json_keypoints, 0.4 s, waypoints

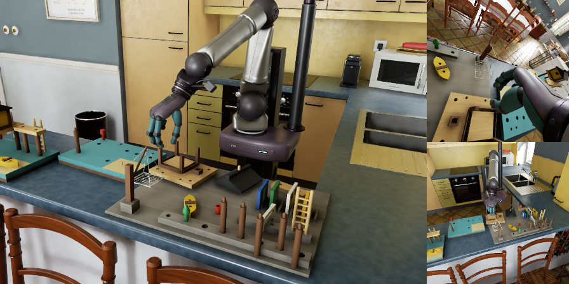R 529 -99 135, 1 -1 -100, 88 -47 1, 29, tips 14 25 124, 24 68 126, 6 69 125, -10 41 66, -22 39 59. Base. Camera 1315 393 496, -85 -37 -36, -41 91 3
{"arm": {"points": [528.3, -97.8, 254.6, 507.6, -87.8, 134.3, 550.9, -111.0, 135.0], "thumb": [14.5, 24.5, 124.2], "index": [24.0, 68.2, 125.6], "middle": [6.5, 69.0, 125.3], "ring": [-10.2, 40.6, 66.2], "little": [-21.8, 39.5, 59.4]}, "base": [0.0, 0.0, 0.000]}

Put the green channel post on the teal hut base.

{"arm": {"points": [642.5, 19.3, 242.6, 620.4, 27.9, 122.5, 665.4, 9.4, 122.8], "thumb": [14.6, 24.4, 124.2], "index": [24.0, 68.3, 125.6], "middle": [6.4, 69.1, 125.2], "ring": [-10.3, 40.7, 65.8], "little": [-21.1, 39.6, 58.9]}, "base": [-0.2, 0.0, 0.000]}
